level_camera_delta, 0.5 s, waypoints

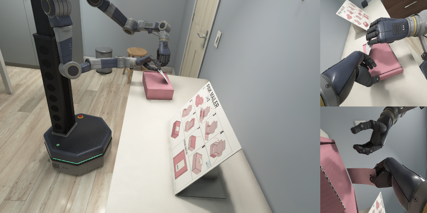R 62 506 1135, 83 35 -44, 54 -71 45, 0, tips 15 44 123, 21 58 125, 4 52 126, -12 50 122, -28 51 109. L 64 520 1263, -15 99 1, -29 -5 96, 29, tips 15 -25 124, 21 -69 125, 4 -70 125, -13 -70 121, -28 -72 110. Base. Camera 660, 8 56 82, 99 -15 0

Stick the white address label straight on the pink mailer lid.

R480538494500498500500t499507498i500496498m500496498l500500500 L500500500500500500501t500500500i500500500m500500500r500500500l500500500 B500500500
